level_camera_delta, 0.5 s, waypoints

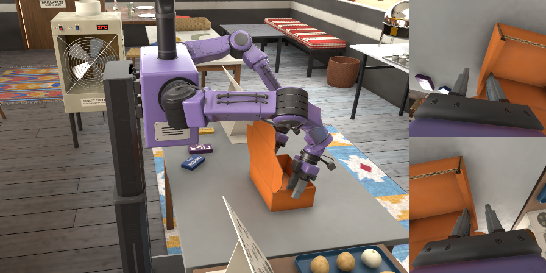R 319 757 1086, -33 93 -16, 26 -8 -96, 35. L 265 759 1347, -35 94 -1, 22 8 -97, 39. Base. Camera 842, 1 45 89, 100 -1 0

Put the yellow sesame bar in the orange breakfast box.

R501502497499499500529 L500501503501500500525 B500500500
